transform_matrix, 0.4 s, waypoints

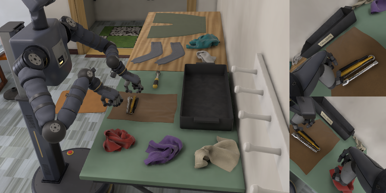R 396 -120 123, 0 0 -100, 98 18 0, 9, tips 17 30 106, 18 64 108, 7 44 74, -10 40 66, -21 39 60. L 459 106 59, 0 0 -100, -100 -5 0, 10, tips 18 -29 106, 17 -64 108, 6 -44 73, -10 -40 65, -22 -39 59. Base. Camera 801 -1345 1019, -16 82 -55, 99 15 -6
right matrix: -0.176 0.984 -0.001 0.396 0.984 0.176 0.003 -0.120 0.003 0.000 -1.000 0.123; gripper: 0.009; thumb: 0.017 0.030 0.106; index: 0.018 0.064 0.108; middle: 0.007 0.044 0.074; ring: -0.010 0.040 0.066; little: -0.021 0.039 0.060
left matrix: 0.048 -0.999 0.004 0.459 -0.999 -0.048 -0.002 0.106 0.003 -0.004 -1.000 0.059; gripper: 0.010; thumb: 0.018 -0.029 0.106; index: 0.017 -0.064 0.108; middle: 0.006 -0.044 0.073; ring: -0.010 -0.040 0.065; little: -0.022 -0.039 0.059
base: 0.000 0.000 0.000

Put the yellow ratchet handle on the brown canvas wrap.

right matrix: -0.175 0.984 -0.001 0.396 0.984 0.175 0.002 -0.120 0.002 -0.001 -1.000 0.123; thumb: 0.017 0.030 0.107; index: 0.017 0.063 0.108; middle: 0.007 0.044 0.073
left matrix: 0.041 -0.999 0.004 0.477 -0.999 -0.041 -0.002 0.161 0.002 -0.004 -1.000 0.072; gripper: 0.011; thumb: 0.017 -0.029 0.106; index: 0.018 -0.064 0.108; middle: 0.006 -0.044 0.074; little: -0.021 -0.039 0.060
